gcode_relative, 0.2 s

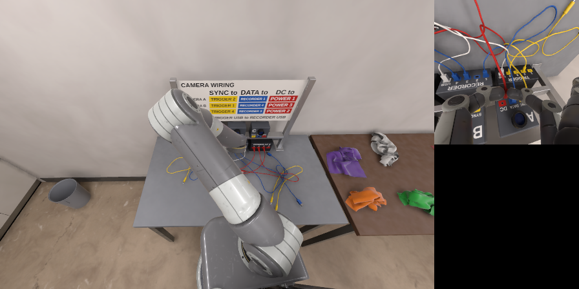R 603 47 182, 52 19 -83, 7 96 26, 4, tips 0 -16 159, 30 126 156, 0 11 161, -30 126 155. Base. Camera 14 146 988, 61 -9 -79, -14 -99 0

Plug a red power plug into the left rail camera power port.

G91 G1 X25.6 Y-0.7 Z-6.7 A0.1 B0.0 C-3.3 S0.4
